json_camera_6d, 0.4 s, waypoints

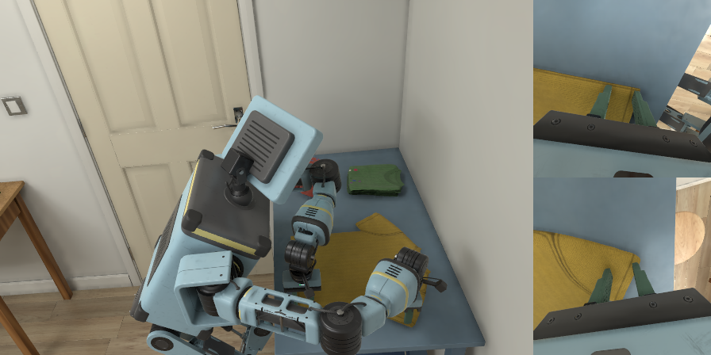R 411 401 1334, 10 82 56, -2 56 -83, 36. L 116 390 1413, 10 82 57, -99 7 7, 37. Base. Camera 1157, -11 -81 -57
{"right": {"position": [0.411, 0.401, 1.334], "rotation": [0.995, -0.074, -0.069, -0.016, 0.564, -0.825], "gripper": 0.036}, "left": {"position": [0.116, 0.390, 1.413], "rotation": [-0.018, 0.570, -0.821, -0.995, 0.072, 0.072], "gripper": 0.037}, "base": [0.000, 0.000, 0.000]}

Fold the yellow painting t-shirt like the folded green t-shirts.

{"right": {"position": [0.412, 0.407, 1.338], "rotation": [0.995, -0.074, -0.069, -0.016, 0.564, -0.825], "gripper": 0.036}, "left": {"position": [0.116, 0.394, 1.416], "rotation": [-0.018, 0.570, -0.821, -0.995, 0.072, 0.072], "gripper": 0.037}, "base": [0.000, 0.000, 0.000]}
